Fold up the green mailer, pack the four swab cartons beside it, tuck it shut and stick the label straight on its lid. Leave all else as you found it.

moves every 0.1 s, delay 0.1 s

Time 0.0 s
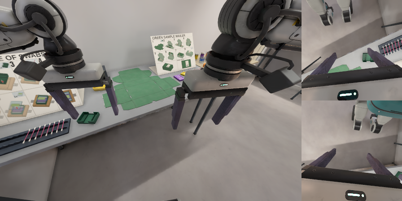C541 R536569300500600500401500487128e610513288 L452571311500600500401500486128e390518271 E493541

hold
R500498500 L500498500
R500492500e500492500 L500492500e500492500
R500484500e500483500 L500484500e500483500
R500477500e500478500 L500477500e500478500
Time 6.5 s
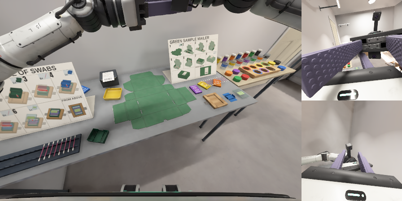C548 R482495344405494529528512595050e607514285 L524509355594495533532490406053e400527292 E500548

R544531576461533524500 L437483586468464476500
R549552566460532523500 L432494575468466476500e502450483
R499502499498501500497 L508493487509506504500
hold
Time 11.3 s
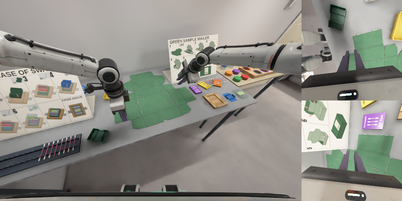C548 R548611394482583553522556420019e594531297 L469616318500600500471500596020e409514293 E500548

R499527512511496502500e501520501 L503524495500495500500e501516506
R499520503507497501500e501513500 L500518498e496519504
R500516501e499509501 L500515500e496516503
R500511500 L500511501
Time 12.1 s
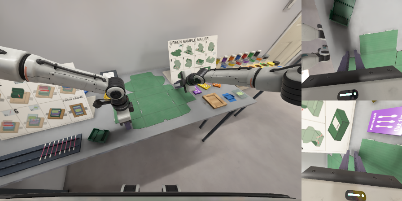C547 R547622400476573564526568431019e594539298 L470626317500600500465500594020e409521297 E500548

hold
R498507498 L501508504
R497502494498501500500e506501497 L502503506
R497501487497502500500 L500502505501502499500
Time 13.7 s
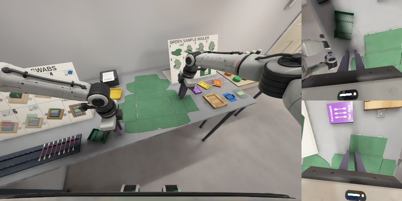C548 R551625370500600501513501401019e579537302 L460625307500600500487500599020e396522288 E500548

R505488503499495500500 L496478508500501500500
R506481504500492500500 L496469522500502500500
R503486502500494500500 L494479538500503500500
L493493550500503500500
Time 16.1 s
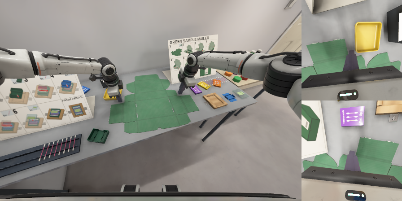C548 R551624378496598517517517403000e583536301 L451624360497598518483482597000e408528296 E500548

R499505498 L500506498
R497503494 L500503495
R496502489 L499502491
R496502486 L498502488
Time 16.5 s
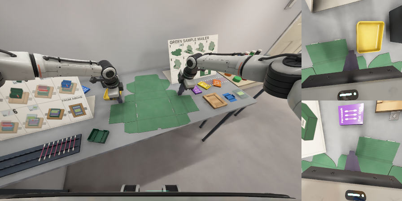C548 R550625376497598518517518403000e585535301 L451625358497598518483481597000e407528296 E500548

R497502485499501500500 L498502487499501500500
R498502484 L497502486
R498502485 L497502487
R498502488 L498502489
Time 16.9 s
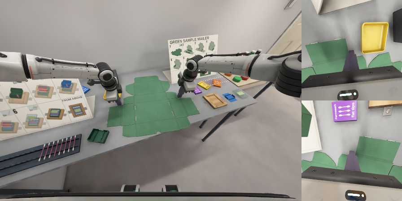C548 R549625370497598518517518403000e589533299 L450625353497598519484481597000e403526294 E500548

R499502491500501500500 L498502492
hold
R501501498498500500520 L499501498498500500520
R503497503494500499500 L499498502495500500500
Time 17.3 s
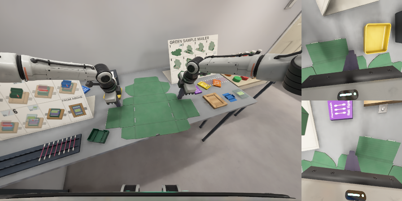C548 R549625368497598518516518403000e590532299 L450625352497598518484482597000e402526293 E500548

R506493507491499498500 L498494507492501499500
R505492512490495498500 L499492513490505499500
R504494512489492498500 L499494515489508499500
R501497508492494499500 L500496510492506499500
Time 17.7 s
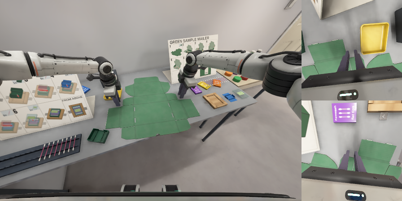C548 R551622372499600502523502403020e578537303 L449622356499600503490497599020e408530297 E500548

L500498504497503499500
L500499500
R501499500501500499500
hold
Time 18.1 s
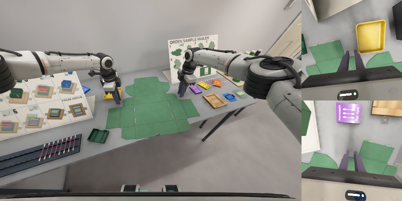C548 R551622373500600500525500403020e574539303 L449622357500600501493499600020e409531297 E500548

R501500501
hold
hold
R498504499 L501504500e503498501
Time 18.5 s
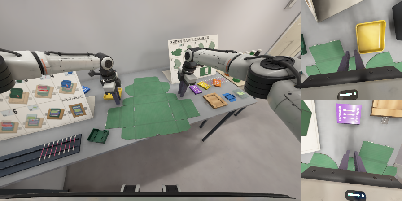C548 R551622373500600500525500403020e574539303 L449622357500600501492499600020e409531297 E500548

R497508498 L502508500499500500500
R497510498 L503509500
R497508499 L503508500
R497505500 L503505501
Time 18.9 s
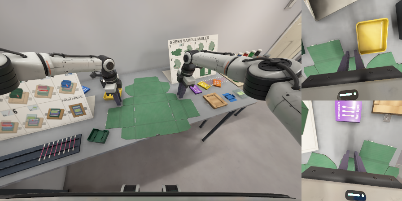C548 R550626372500600500525500403020e574540303 L450626357500600500492500600020e411532298 E500548

R496502500 L504502501
R493502499 L506502501
R491502499 L508502501
R494501500505500502500 L505501501506500501500
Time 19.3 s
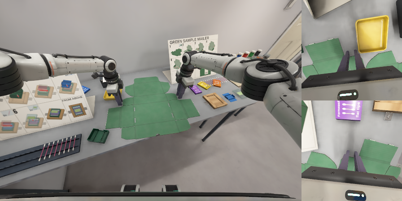C548 R548626372500600500524500403020e573540304 L451626357500600500492500600020e413532299 E500548

R496500500512500503500 L504500501512500501500
R496499500516500505500e542478489 L504499501516501500500
R495498501517500506500 L504498502518501500500
R495498500515503505500 L505498501515497500500e487491492
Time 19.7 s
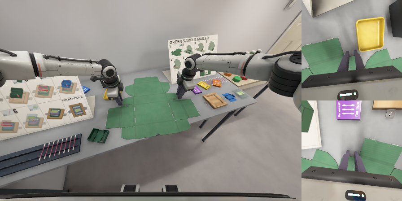C547 R548624373496598521523522405021e589532300 L452624357497598522493478597020e406526295 E500548

R495499499508510503500 L505499500508490500500e496500498
R495497497501512502500 L506497499502488499500
R493492497 L506492499499493498500
R491486498498502502500 L509485501498498497500
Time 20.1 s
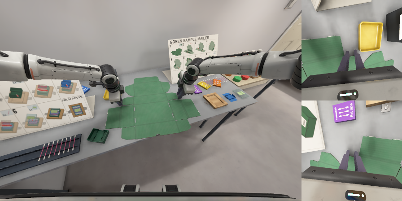C548 R548622371498596529511529405020e591528297 L452623356492596527480472594020e406525294 E500548

R488482498496500502500 L511481502497500497500
R485482498494499501500 L514481502496501497500
R483483498492500501500 L516483503494501497500
R480486498491500501500 L519485504491501497500
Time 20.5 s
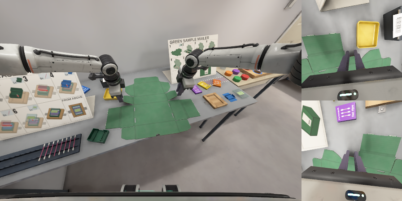C548 R544614371499598521510521403020e587526299 L456614357494598520480479596020e408523296 E500548

R478489498489498500500 L521488504489501497500
R477491497488497499500 L523491505489502497500
R474493497489497499500 L526493505489503497500
R472497496491497499500 L528497504491503498500
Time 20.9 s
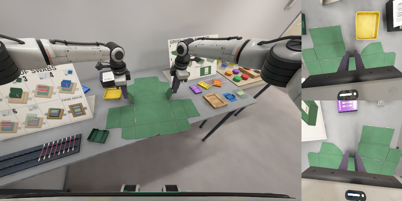C548 R534610370500600504514504401020e572529303 L466610359499600504482496598020e420527300 E500548

R473501496e469505504 L527501504496502499500e531505508
R475506496e480502501 L525506504
R478511497 L522511504
R480517497 L520517503
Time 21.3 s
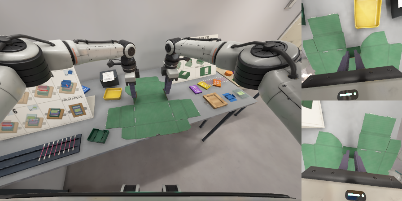C548 R523612368500600500515500401020e561532304 L477612361499600500484500599020e432530303 E500548

R483519498 L517520503
R486520498 L514520503
R489520498 L511520502
R492517499 L508517502
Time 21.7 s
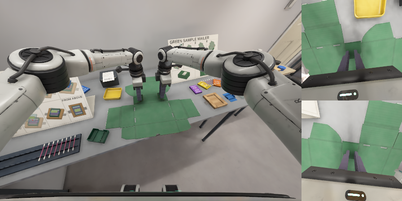C548 R517621367500600500515500401020e556538304 L483621362499600500484500599020e439536304 E500548

R495511500 L504511501
R500496501 L500497500
R505476501 L495476499e489482499
R515457499500499500500 L486457494e477467497
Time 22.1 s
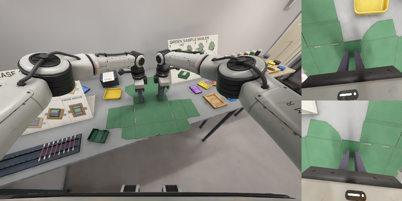C548 R517619367500600500515500401020e556536304 L483619361500600500484500599020e438534303 E500548

R526450491e537462497 L478450483500501500500
R534463480500498500500e551463492 L474463471499502500500
R539483468499498500500e559472487 L474482459499502500500
R540498459499498500500e559481483 L475498449499502500500
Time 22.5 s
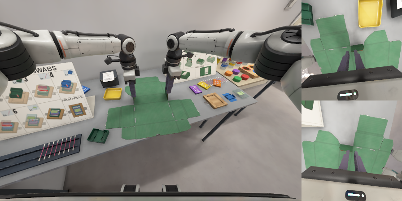C548 R532603357500600501518501402020e577521301 L472603347500600501487499599020e420521299 E500548

R540505455499498500500e557486478 L476505445499502500500
R540508454499498500500 L475507444499502500500
R541509453499498500500 L475508444499502500500
R539512454498498500500 L477512445499502500500
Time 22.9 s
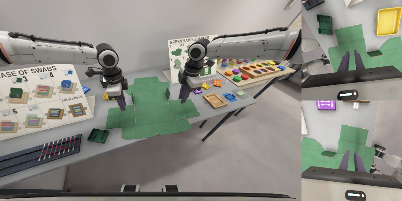C548 R548606339500600502521502402020e601517290 L462606326500600501489499599020e400517289 E500548

R534520456498498500500e538505473 L481520447499502500500
R526528461499498500500e528507478 L487527455499502500500
R514529472e515510489 L495529470498502500500
R505523484499499500500e506514498 L500523484
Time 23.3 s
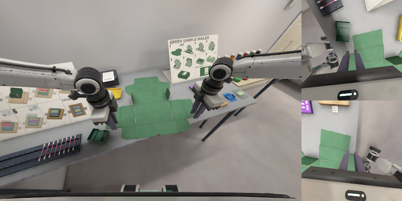C548 R559616324499600501524501403020e614520281 L457616308500600501492499600020e391521284 E500548

R501513494e503509500 L501512493
Re500504501
L500500500
hold
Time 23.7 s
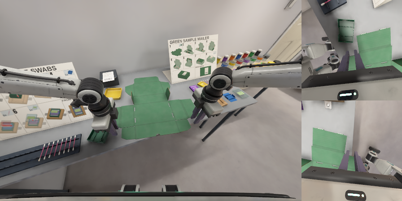C548 R559619322499600500524500403020e615523281 L457619306500600500493500600020e391522285 E500548

hold
R499509499500500499500 L502510500
R498518499 L503519499
R498517499 L503517499
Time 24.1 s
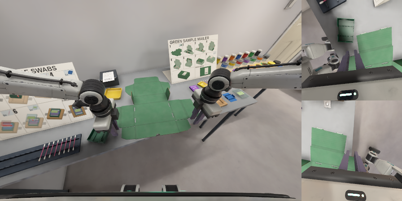C548 R558623322500600500524500403020e614524282 L458623306500600500493500600020e392525286 E500548

R498510500 L503509500501501500500
R497504500500500500500 L503504501e507498504
R496502499 L504502501500500500500e506497504
R494502499 L507502501
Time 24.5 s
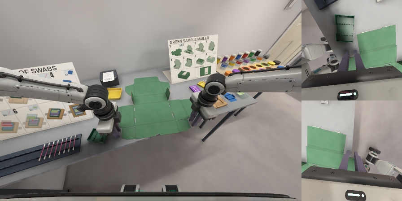C548 R558626322501600500524500403020e613525284 L459626306499600500493500600020e394525288 E500548

R493502499501500500500 L508502501501500500500
R494501499507499502500 L504501501508500501500
R495499499514499505500e521509481 L503499501516500500500
R495496499518499506500e526513475 L504498501520500500500
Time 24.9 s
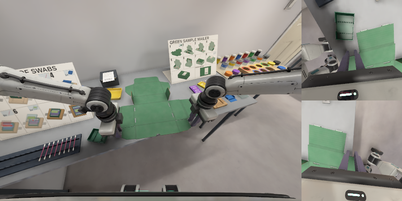C548 R557626321499599511524511404020e616527280 L460625306498599512493488599020e396524288 E500548

R495494500518501506500e521509477 L504498502518499500500
R494496499511507504500 L505498501511493500500
R495497497504512503500 L505499499504488499500
R494493497499509502500 L506494499500491498500
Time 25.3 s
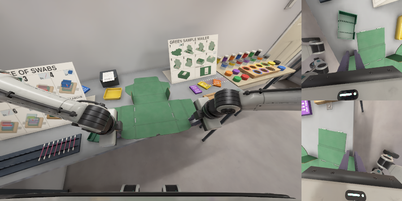C548 R556623321498596529512529405020e621529275 L460623305493596528482471594020e398524290 E500548

R492487497 L508488500499497498500
R489483498497500501500 L510483502498500498500
R487483497495499502500 L512482503496500497500
R484483498493500502500 L515482504494500496500
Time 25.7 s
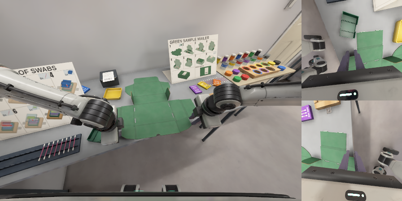C548 R554617320499597525511525404020e620526276 L462617305493597524480475595020e399521290 E500548

R482485498491500501500 L517484505492500496500
R479487497490499500500 L520487505491501496500
R479489497489498500500 L521488505490502497500
R476492497489497499500 L524491504489503497500e517498509
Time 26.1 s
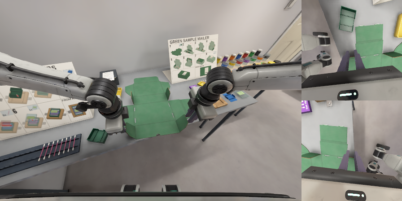C548 R546611319500599510512510401020e612522283 L470611307497599510481489598020e402518291 E500548

R473495497489496499500 L527495504489504497500
R472499496493497500500 L528500505
R473504496e478498514 L526504504498501499500
R477510496 L523509503
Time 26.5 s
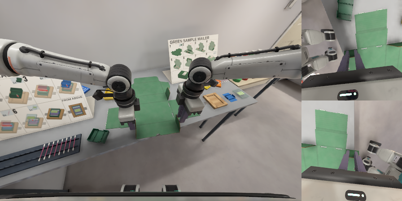C548 R535611317501600499516499401020e601521291 L482611309499600500485500599020e412520296 E500548

R480515497 L520515503
R483519497 L518519503
R485519498 L516519503
R487520498 L513520502e516509506
